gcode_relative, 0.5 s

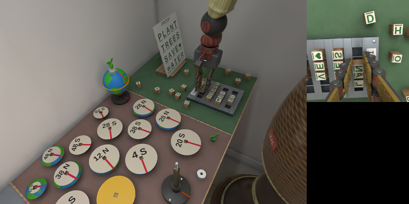R 401 -278 65, 2 -1 -100, 93 -36 2, 21. Base. Camera 438 338 602, 21 -66 -72, -97 -21 -8

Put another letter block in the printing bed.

G91 G1 X0.1 Y0.1 Z-15.3 A0.1 B0.1 C0.0 S36.0
